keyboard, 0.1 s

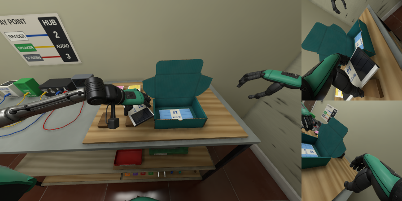R 409 271 360, -31 87 38, -53 -49 69, 48, tips 15 15 124, 21 78 126, 4 78 125, -12 79 122, -27 81 109. L -75 340 331, -7 93 37, -92 8 -38, 96, tips 19 10 123, 22 -107 124, 3 -94 125, -13 -103 121, -28 -94 108. Base. Head 13 32. Camera 1271, -2 66 75, 100 4 0

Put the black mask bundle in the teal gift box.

L> d10 r5 s2 k1 q4 l1 x15
